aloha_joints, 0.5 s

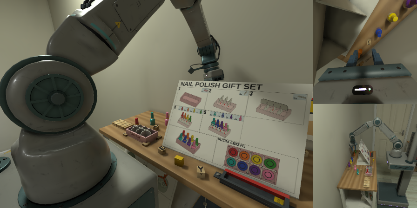R joints 6 42 12 83 -26 58 63, 651 -30 182, 1 -23 -97, 71 69 -15, 42. Torso joints 604. Base. Camera 19 -290 341, 67 69 -27, 71 -70 -6
[0.102, 0.727, 0.216, 1.456, -0.450, 1.018, 1.096, 0.38, 0.604, 0.000, 0.000, 0.000]

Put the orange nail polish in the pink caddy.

[0.177, 0.815, 0.182, 1.489, -0.504, 0.862, 1.138, 0.38, 0.605, 0.000, 0.000, 0.000]
